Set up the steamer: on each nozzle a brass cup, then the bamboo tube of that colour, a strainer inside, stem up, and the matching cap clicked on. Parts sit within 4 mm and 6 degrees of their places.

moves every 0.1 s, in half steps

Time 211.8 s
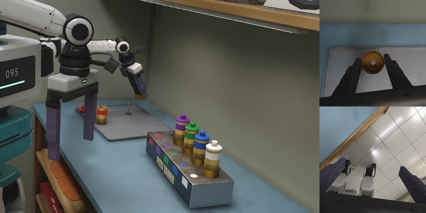C517 R457598466500600500463500407128e390513437 L488632710538588529559501419053e393578661

L543494389497534499500
L542492390497534499500e503504501
L541492389500534500500e506508501
L542492388500534500500
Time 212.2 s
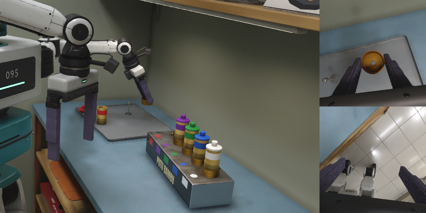C517 R457599466500600500463500407128e390514437 L497631686545588518537501407053e393578661

L541490389498534501500
L539490390497534499500
L541492389499534498500
L541492389500534500500
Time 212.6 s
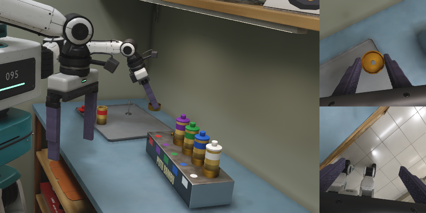C517 R457598466500600500463500407128e389515437 L505629661548588506512500401053e398577662

L539492390500534500500e548502500
L539490390500534500500e552506500
L539490390499534498500
L539492390498534501500
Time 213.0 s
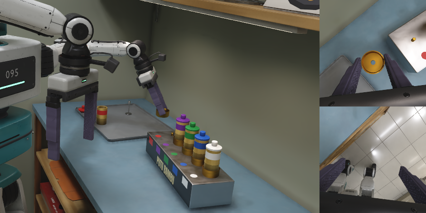C517 R457598466500600500463500407128e390514437 L513627637548588494487501401053e410577662

L537492391498534501500
L535496395500532500500
L533504406499528498500
L523514428499522498500
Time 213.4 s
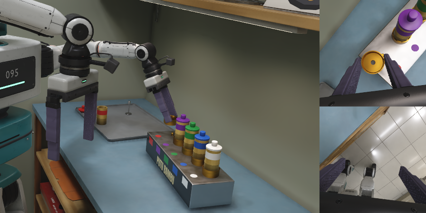C517 R457598466500600500463500407128e390514437 L521627614544588483464500407053e424576660

L514520455499514498500
L508512479500508500500
L501504494
hold
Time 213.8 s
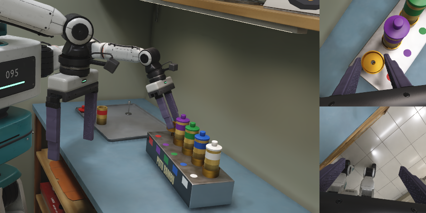C517 R457598466500600500463500407128e390514437 L523630608543588480457500410053e428576658

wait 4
L498498501
hold
hold
hold
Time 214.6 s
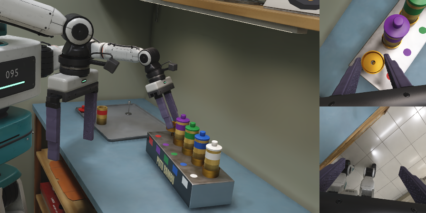C517 R457598466500600500463500407128e390514437 L522630608543588480457500410053e428576659

L500504500
L500512500
L500518500
L500518500
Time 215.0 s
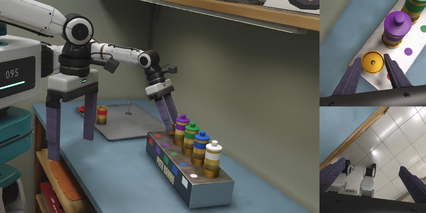C517 R457598466500600500463500407128e390514437 L522632608543588480457500410053e428576659

L500518500
L500516500
L500510500
hold
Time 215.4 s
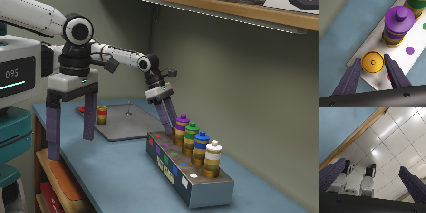C517 R457598466500600500463500407128e390514437 L522635608543588480457500410053e428575659

hold
L498500501500500500512
hold
L500500500
hold
L500498500
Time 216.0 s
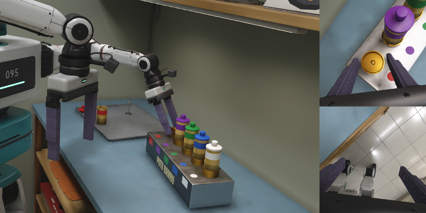C517 R457598466500600500463500407128e390514437 L522635608543588480457500410065e428575659

L500484500
L497466502
L484456512501500502500
L469454527502500506496
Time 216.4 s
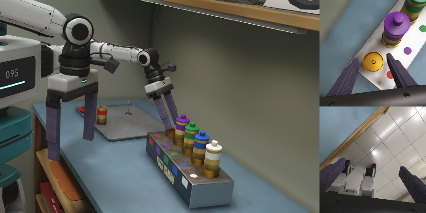C517 R457598466500600500463500407128e390514437 L521629609543588480457500410065e426575659

L451468546504500510500e460508509
L433488562505500511500e444510509
L422504571506500513500e434510511
L420512575507500515500e436508508
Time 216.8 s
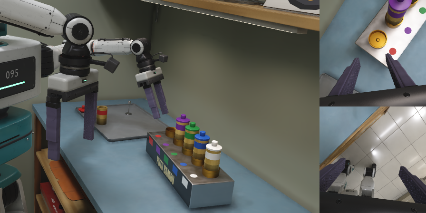C517 R457598466500600500463500407128e390514437 L508625622536592483457500410061e415577662

L417516574508500516500
L417514574506500517500
L418514576505500516500
L420514575507500515500e438502496
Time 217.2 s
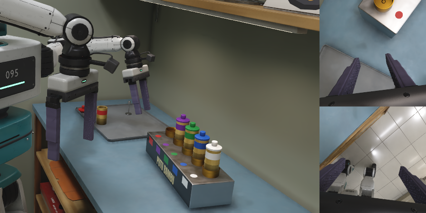C517 R457598466500600500463500407128e390514437 L490628638526596487457500410061e400578662

L419514573507500515500e446504494
L419514573507500515500e442500492
L418514576507500515500e449494490
L418514576508500516500e450494489
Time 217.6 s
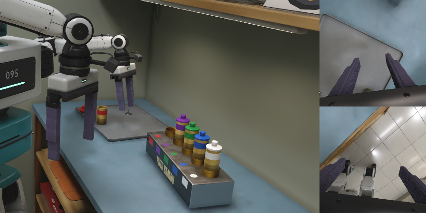C517 R457598466500600500463500407128e390514437 L472631655516598492457500410061e388578661

L419514573508500516500e455492488
L419514573507500515500e459490488
L424512570507500515500e464492485
L432510565506498513500e470492490
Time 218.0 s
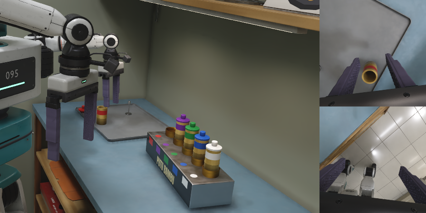C517 R457598466500600500463500407128e390514437 L455634671505600497457500410061e378576658

L447510550504498510500e479492492
L462506534504500507500e484494494
L480502517
hold
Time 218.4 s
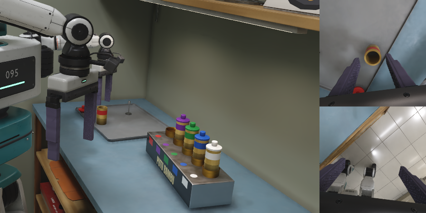C517 R457598466500600500463500407128e390514437 L446636679500600500457500410061e375575657

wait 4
L502500499
hold
hold
hold
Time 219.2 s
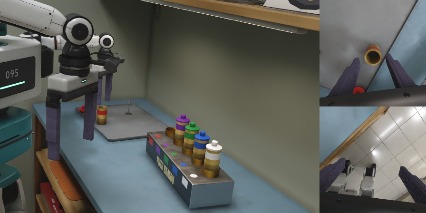C517 R457598466500600500463500407128e390514437 L447636679500600500457500410061e375575657

L500514500
L500530500
L500540500
L501542497
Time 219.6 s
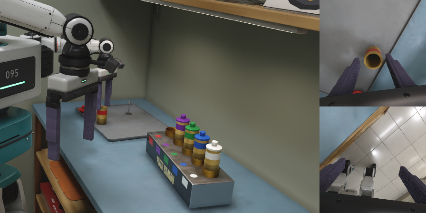C517 R457598466500600500463500407128e390514437 L447642679500600500457500410061e375576657

L499534498
L500524500500500500473
L501512502
L500506500
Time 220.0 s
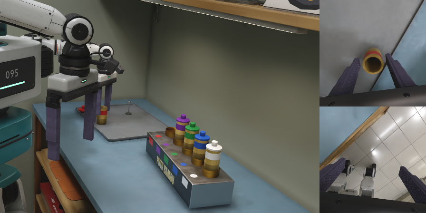C517 R457598466500600500463500407128e390514437 L447647679500600500457500410061e375577657

hold
hold
hold
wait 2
L503482498
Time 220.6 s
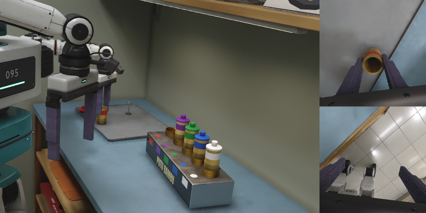C517 R457598466500600500463500407128e390514437 L447647679500600500457500410044e375577657

L509464492e507496503
L524458478e520494509
L544460460e532492513
L562466444e550492518
